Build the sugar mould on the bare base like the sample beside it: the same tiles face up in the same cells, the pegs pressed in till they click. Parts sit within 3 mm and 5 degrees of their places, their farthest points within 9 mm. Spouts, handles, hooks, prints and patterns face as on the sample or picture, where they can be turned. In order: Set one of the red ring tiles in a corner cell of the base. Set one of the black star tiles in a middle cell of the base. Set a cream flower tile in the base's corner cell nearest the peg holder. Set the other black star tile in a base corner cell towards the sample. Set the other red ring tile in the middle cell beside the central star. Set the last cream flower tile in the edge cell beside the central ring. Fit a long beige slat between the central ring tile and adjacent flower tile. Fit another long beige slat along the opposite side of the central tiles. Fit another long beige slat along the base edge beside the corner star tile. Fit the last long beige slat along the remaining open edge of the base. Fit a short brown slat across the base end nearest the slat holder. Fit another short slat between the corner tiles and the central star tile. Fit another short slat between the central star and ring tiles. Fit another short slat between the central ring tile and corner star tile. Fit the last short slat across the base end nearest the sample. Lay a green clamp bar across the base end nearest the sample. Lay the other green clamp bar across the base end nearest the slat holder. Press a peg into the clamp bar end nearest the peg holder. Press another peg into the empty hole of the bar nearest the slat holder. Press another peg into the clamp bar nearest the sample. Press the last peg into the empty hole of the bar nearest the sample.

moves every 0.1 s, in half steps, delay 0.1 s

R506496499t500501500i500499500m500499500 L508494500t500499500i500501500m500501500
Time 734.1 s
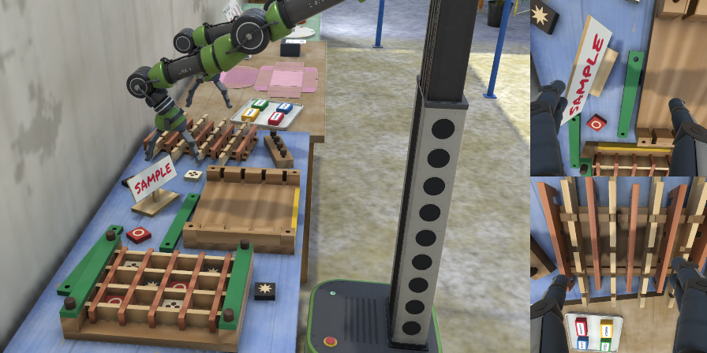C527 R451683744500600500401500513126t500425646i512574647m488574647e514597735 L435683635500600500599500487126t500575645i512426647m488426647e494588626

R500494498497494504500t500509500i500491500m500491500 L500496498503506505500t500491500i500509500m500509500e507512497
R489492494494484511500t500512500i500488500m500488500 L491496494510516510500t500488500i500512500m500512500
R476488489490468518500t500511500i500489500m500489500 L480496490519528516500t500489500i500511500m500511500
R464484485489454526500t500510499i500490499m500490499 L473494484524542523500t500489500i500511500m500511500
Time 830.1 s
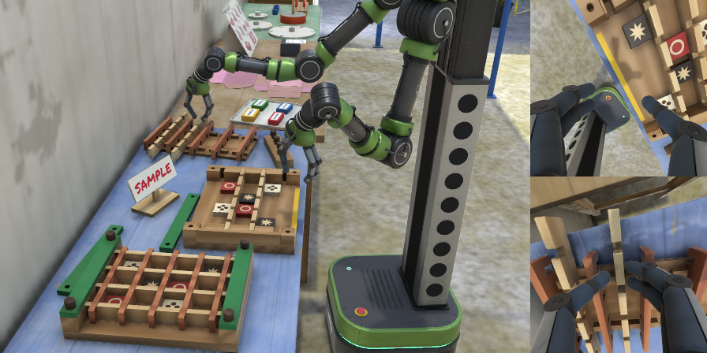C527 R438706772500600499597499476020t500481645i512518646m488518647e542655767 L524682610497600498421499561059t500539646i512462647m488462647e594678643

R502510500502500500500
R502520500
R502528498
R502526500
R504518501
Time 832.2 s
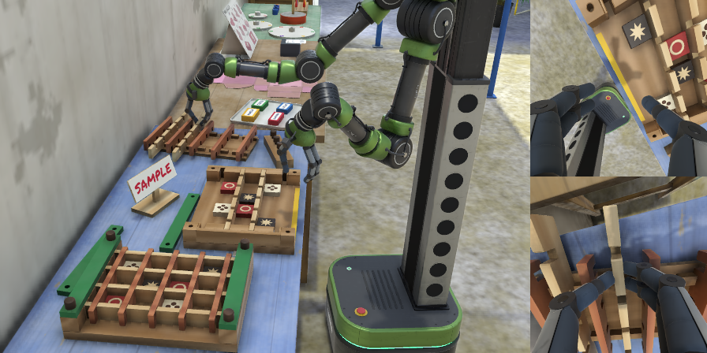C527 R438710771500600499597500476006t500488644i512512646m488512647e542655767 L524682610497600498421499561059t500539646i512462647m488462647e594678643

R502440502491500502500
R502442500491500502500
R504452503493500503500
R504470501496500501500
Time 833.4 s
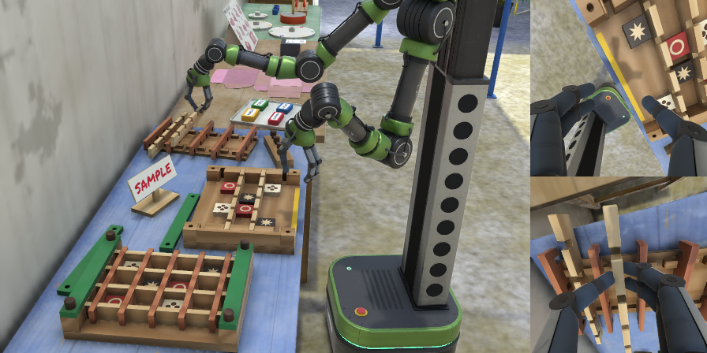C527 R439697771498600493597500476006t500488644i512511646m488512647e542655769 L524682611497600498421499561059t500539646i512462647m488462647e594678643

R550468424498498500500
R565476399498496498500t500527484m500473486
R576484383
R580490375500496498500
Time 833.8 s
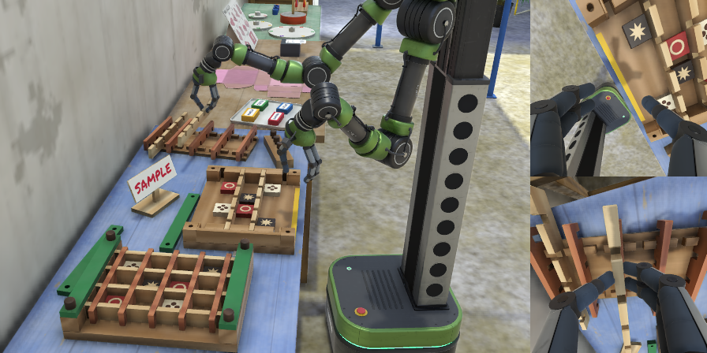C527 R447692757499600493597500478006t500488644i512511646m488512647e547660764 L524682611497600498421499561059t500539646i512462647m488462647e594678643

R580492373500496498500
R580492373498496498500
R582494374498496498500
R582494374498496498500
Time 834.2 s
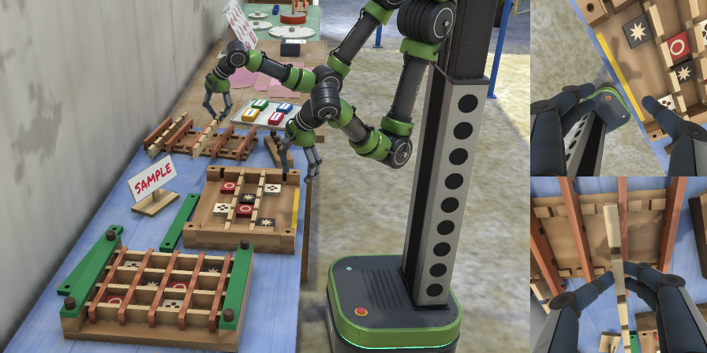C527 R461691734500600494598499480006t500488644i512511646m488512647e556665755 L524682610497600498421499561059t500539646i512462647m488462647e594678643

R583496372498496498500
R580496373498496498500
R582498374499496496500
R582498374499496496500
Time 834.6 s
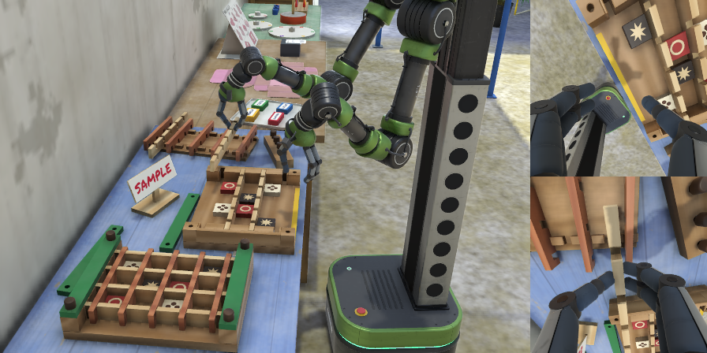C527 R475691711501600494598498482006t500488644i512511646m488512647e563668747 L524682610497600498421499561059t500539646i512462647m488462647e594678643

R582496374498496498500
R580496373498496498500
R580496373498496498500
R580498373498496498500
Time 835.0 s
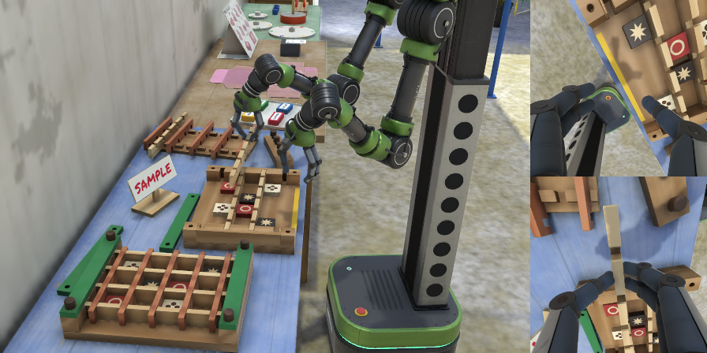C527 R489691688503600494599496484006t500488644i512511646m488512647e568668738 L524682610497600498421499561059t500539646i512462647m488462647e594678643

R582498374498496498500
R582496376498496498500
R581498377498496498500
R574504384498496498500
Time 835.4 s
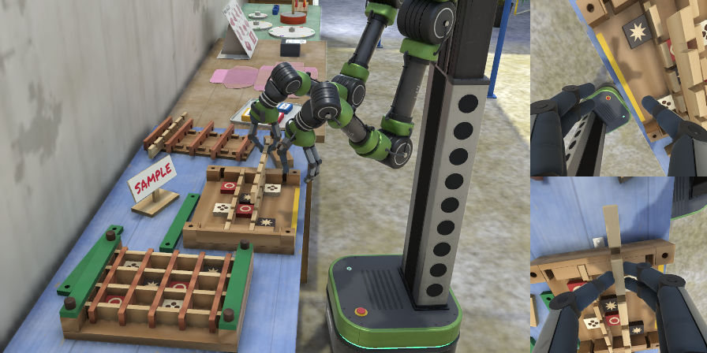C527 R504691665504600494599495487006t500488644i512511646m488512647e572665728 L524682610497600498421499561059t500539646i512462647m488462647e594678643

R565514399t500527485i500476488
R549522426498498500500
R534528452498498500500
R519520477
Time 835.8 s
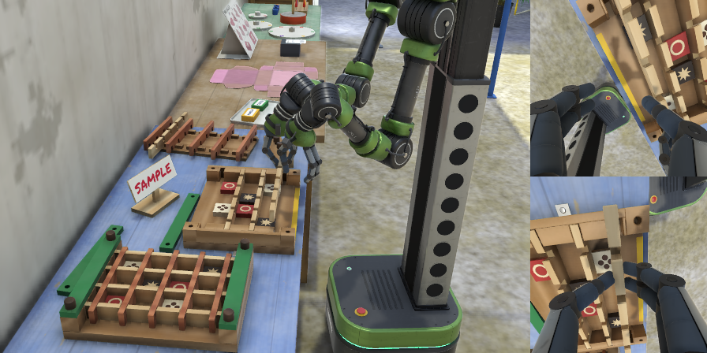C527 R514694647505600494599494489006t500488644i512511646m488512647e574661719 L524682610497600498421499561059t500539646i512462647m488462647e594678643

R507510493
hold
hold
hold
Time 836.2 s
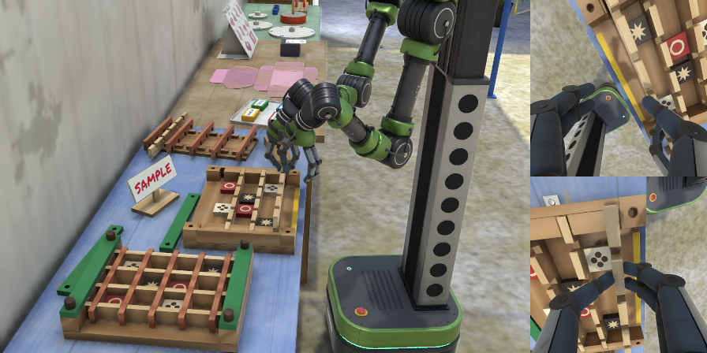C527 R515696645506600494599494489006t500488644i512511646m488512647e575660717 L524682610497600498421499561059t500539646i512462647m488462647e594678643

hold
hold
hold
R501496504
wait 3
R504506501500500500500
